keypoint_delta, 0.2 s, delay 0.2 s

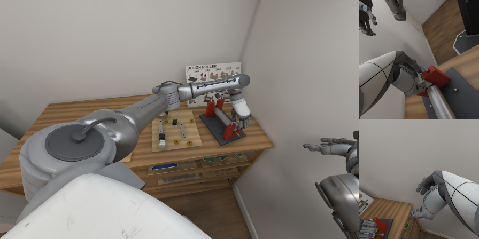R 464 381 239, -11 70 70, 99 1 15, 50, tips 13 18 134, 25 84 135, 6 84 136, -11 84 132. L 316 552 478, 16 98 7, -35 0 93, 24, tips 15 -31 134, 25 -71 135, 7 -71 135, -11 -69 131. Base. Head 36 47. Camera 689, 0 73 68, 100 0 0

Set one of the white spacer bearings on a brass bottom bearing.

R500500500504500501495500499t500500500i500500500m500500500r500500500 L500520500505500486495500514t500479493i499511497m500506498r500504499 B500500500 E499500
